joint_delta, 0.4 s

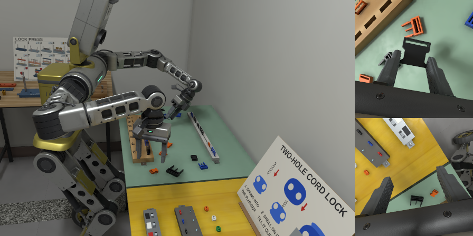R joints 137 77 -124 103 -78 100 -55, 381 -410 222, 0 -1 -100, -98 17 0, 70. L joints 90 35 -106 74 -58 96 -2, 418 193 69, -56 -14 -82, 48 75 -46, 41. Torso joints 330. Base. Camera 454 -1239 790, 0 89 -45, 100 3 7

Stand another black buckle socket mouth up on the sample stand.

L444491587579504509146490 B500500500
